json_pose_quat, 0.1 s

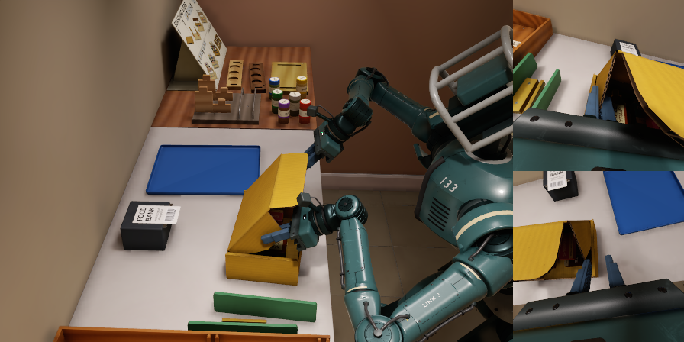R 434 -186 167, 63 -1 -77, 2 -100 3, 26. L 520 81 134, 89 -9 -45, -9 -100 2, 2. Base. Camera 492 1126 1005, 4 -84 -55, -100 -5 -1
{"right": {"position": [0.434, -0.186, 0.167], "rotation": [0.010, 0.941, 0.015, 0.337], "gripper": 0.026}, "left": {"position": [0.520, 0.081, 0.134], "rotation": [0.032, 0.850, -0.032, 0.524], "gripper": 0.002}, "base": [0.000, 0.000, 0.000]}

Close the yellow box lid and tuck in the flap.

{"right": {"position": [0.438, -0.197, 0.177], "rotation": [-0.037, 0.930, 0.070, 0.360]}, "left": {"position": [0.520, 0.081, 0.132], "rotation": [0.034, 0.853, -0.033, 0.520], "gripper": 0.001}}
